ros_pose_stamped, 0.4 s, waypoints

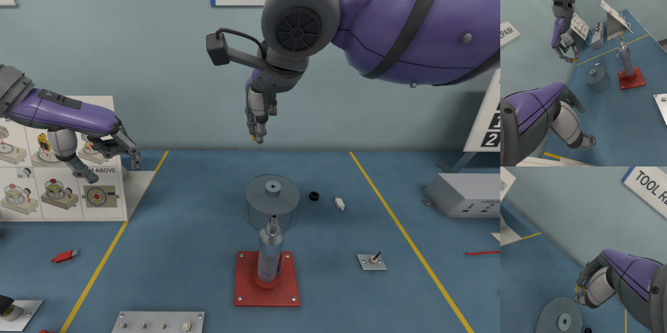R 536 -15 229, 1 0 -100, 99 17 1, 14, tips 15 30 125, 24 59 125, 6 59 125, -10 41 59. L 450 235 203, 0 1 -100, -49 87 0, 32, tips 15 -14 124, 15 -79 126, 6 -44 74, -10 -40 65. Base. Head 0 40. Camera 202 0 420, 77 0 -64, 0 -100 0
right_pose: {position: {x: 0.5364, y: -0.0149, z: 0.2289}, orientation: {x: 0.645, y: 0.764, z: 0.004, w: 0.004}}
right_gripper: {position: 0.0141}
right_thumb: {thumb_x: 0.0151, thumb_y: 0.0302, thumb_z: 0.1246}
right_index: {index_x: 0.0239, index_y: 0.0594, index_z: 0.1254}
right_middle: {middle_x: 0.0065, middle_y: 0.0593, middle_z: 0.1255}
right_ring: {ring_x: -0.0100, ring_y: 0.0413, ring_z: 0.0595}
left_pose: {position: {x: 0.4502, y: 0.2353, z: 0.2030}, orientation: {x: -0.254, y: 0.967, z: 0.002, w: 0.001}}
left_gripper: {position: 0.0320}
left_thumb: {thumb_x: 0.0147, thumb_y: -0.0143, thumb_z: 0.1244}
left_index: {index_x: 0.0150, index_y: -0.0791, index_z: 0.1256}
left_middle: {middle_x: 0.0060, middle_y: -0.0435, middle_z: 0.0743}
left_ring: {ring_x: -0.0098, ring_y: -0.0401, ring_z: 0.0655}
base: {forward: 0.0000, left: 0.0000, turn_left: 0.000}
head: {pan: 0.002, tilt: 0.699}

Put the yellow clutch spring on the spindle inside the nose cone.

right_pose: {position: {x: 0.5072, y: -0.0050, z: 0.2577}, orientation: {x: 0.645, y: 0.764, z: 0.000, w: 0.000}}
right_gripper: {position: 0.0006}
right_thumb: {thumb_x: 0.0151, thumb_y: 0.0364, thumb_z: 0.1228}
right_index: {index_x: 0.0232, index_y: 0.0558, index_z: 0.1243}
right_middle: {middle_x: 0.0064, middle_y: 0.0568, middle_z: 0.1245}
right_ring: {ring_x: -0.0100, ring_y: 0.0413, ring_z: 0.0602}
left_pose: {position: {x: 0.4503, y: 0.2353, z: 0.2029}, orientation: {x: -0.254, y: 0.967, z: 0.003, w: 0.001}}
left_gripper: {position: 0.0321}
left_thumb: {thumb_x: 0.0144, thumb_y: -0.0146, thumb_z: 0.1245}
left_index: {index_x: 0.0148, index_y: -0.0792, index_z: 0.1256}
left_middle: {middle_x: 0.0060, middle_y: -0.0435, middle_z: 0.0744}
left_ring: {ring_x: -0.0098, ring_y: -0.0401, ring_z: 0.0656}
base: {forward: -0.0003, left: -0.0001, turn_left: 0.000}
head: {pan: 0.000, tilt: 0.699}
